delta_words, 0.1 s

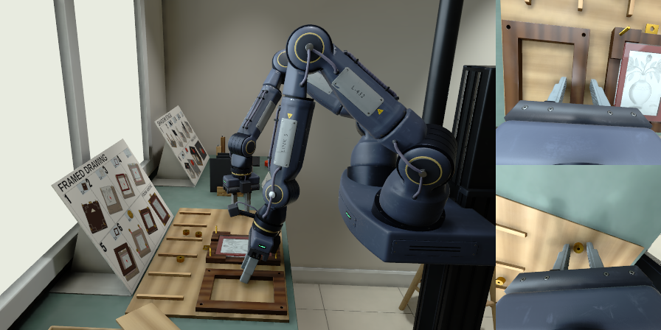R -13 523 1182, 0 100 0, 93 0 37, 32. L 5 524 820, -34 94 1, 4 0 100, 45. Base. Camera 549, 1 30 96, 100 -2 0

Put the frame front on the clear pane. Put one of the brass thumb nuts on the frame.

R right 0 close 32 L right 0 close 27 B500500500
